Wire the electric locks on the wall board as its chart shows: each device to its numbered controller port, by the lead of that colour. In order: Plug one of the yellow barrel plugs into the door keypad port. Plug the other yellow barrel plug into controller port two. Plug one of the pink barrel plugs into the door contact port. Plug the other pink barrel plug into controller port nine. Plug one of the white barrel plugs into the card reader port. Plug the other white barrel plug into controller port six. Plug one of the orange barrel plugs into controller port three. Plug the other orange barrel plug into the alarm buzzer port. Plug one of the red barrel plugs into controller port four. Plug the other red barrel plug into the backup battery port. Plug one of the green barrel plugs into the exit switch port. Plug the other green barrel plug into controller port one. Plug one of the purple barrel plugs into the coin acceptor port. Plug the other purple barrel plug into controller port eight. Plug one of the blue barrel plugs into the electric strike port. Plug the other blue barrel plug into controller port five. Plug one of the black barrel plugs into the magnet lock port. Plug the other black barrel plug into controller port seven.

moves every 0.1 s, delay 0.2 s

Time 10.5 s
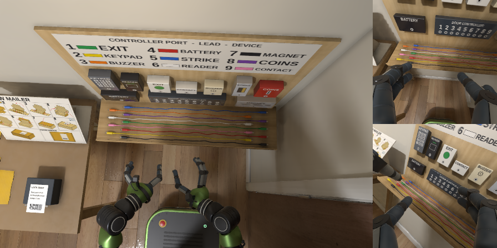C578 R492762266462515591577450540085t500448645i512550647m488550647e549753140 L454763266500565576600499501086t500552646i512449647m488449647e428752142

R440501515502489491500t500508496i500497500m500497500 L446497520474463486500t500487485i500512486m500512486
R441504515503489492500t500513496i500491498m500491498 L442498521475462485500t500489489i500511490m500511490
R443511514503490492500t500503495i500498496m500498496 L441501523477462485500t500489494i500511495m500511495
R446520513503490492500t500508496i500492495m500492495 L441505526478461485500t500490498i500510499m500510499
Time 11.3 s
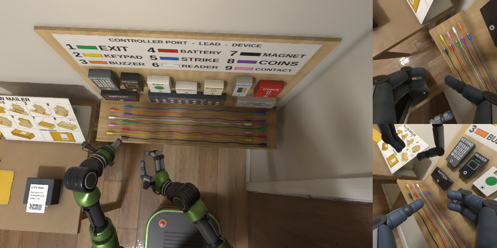C578 R452768276444520581553434553035t500475631i512527634m488527634e540758170 L418763280489598518560492580031t500525630i512477631m488477631e429757185

L474545537493477494500t500497498i500502499m500502499
L483550536496480496500t500492496i500506498m500506498
L495553535498483498500t500500502i500501501m500501501
L505555534500486499500t500503503i500499502m500499502
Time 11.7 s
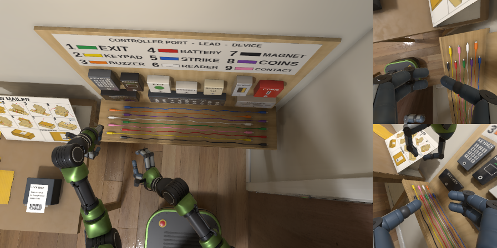C578 R444774278441521578548431554047t500467629i512532631m488532631e537757175 L404777293499600501526500597019t500518627i512482629m488482629e423754200

L511556533501488500500i500497502m500497502
L514554531501490501500
L512539521
hold
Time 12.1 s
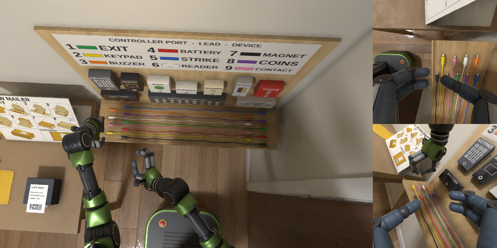C578 R444774278441521578548431554048t500467629i512532631m488532631e537757175 L403793303501600499510501599020t500519629i512482630m488482630e423752204

hold
L502501499
hold
hold
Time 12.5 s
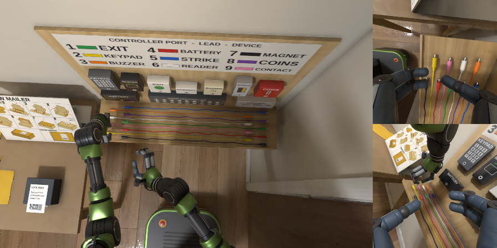C578 R444774278441521578548431554048t500467629i512532631m488532631e537757175 L406803309501600499505501600022t500520629i512481631m488481631e424751207

hold
hold
L502499499
hold
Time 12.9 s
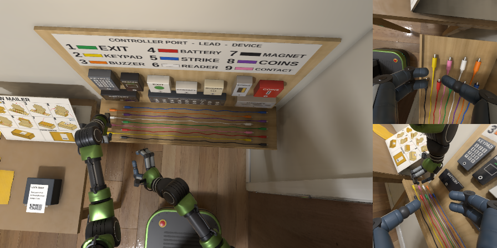C578 R444774278441521578548431554048t500467629i512532631m488532631e537757175 L406803309500600500505500600022t500520629i512481631m488481631e424751207

hold
hold
L500508498493500501500
R501499499 L498517498485500502500
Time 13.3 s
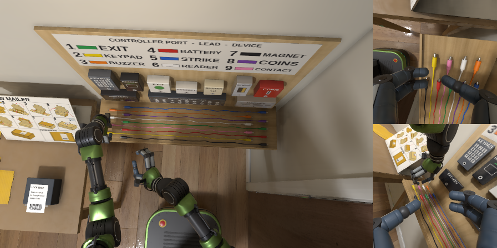C578 R444774278441521578548431554048t500467629i512532631m488532631e537757175 L406803309500600500505500600022t500520629i512481631m488481631e424751207

L498522498481500502500
L498523497482500501500
L499519497488500501500
L499515498
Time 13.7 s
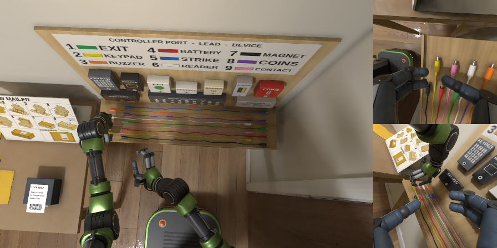C578 R444774278441521578548431554048t500467629i512532631m488532631e537757175 L406809308499599484505516599022t500520629i512481631m488481631e423748214

L500512498
L500511498
hold
L501504499
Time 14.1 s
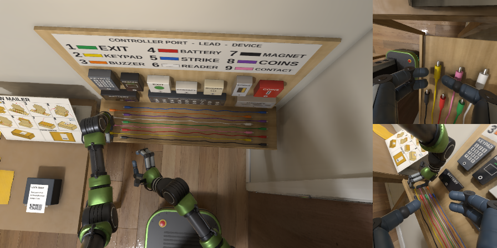C578 R444774278441521578548431554048t500467629i512532631m488532631e537757175 L405815308498597476505524597022t500520629i512481631m488481631e422745220

hold
Lt500497501i500504500m500504500
Lt500496501i500505500m500505500
Lt500496501i500505500m500505500
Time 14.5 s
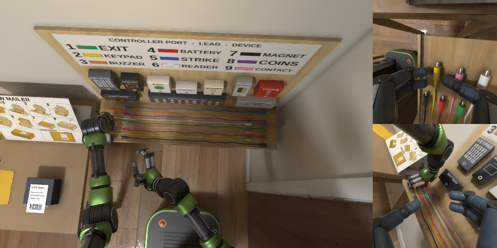C578 R444774278441521578548431554048t500467629i512532631m488532631e537757175 L405816308498597477505523597020t500519629i512481631m488481631e422745220

Lt500496501i500505500m500505500
Lt500496501i500505500m500505500
Lt500496501i500505500m500505500
Lt500502501i500505500m500505500
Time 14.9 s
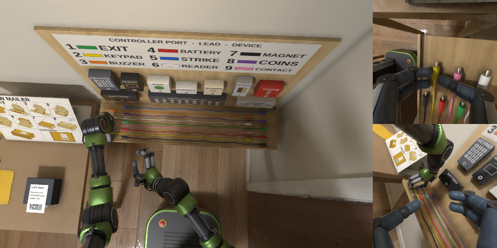C578 R444774278441521578548431554048t500467629i512532631m488532631e537757175 L405816308498597477505523597008t500512628i512487631m488487631e422745219

Li500500499m500505500
Lt500499500i500501499m500500499
Lt500496499i500502499m500501499
Lt500495498m500501498
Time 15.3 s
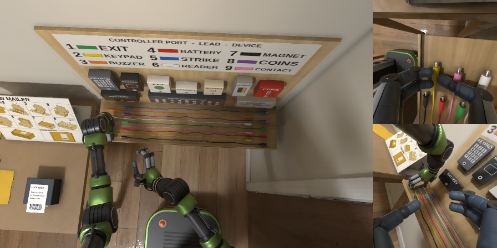C578 R444774278441521578548431554048t500467629i512532631m488532631e537757175 L405816308498597477505523597004t500512629i512489631m488492631e422745220

L500501499t500497499i500503499
L500502500i500504498m500503498
hold
hold
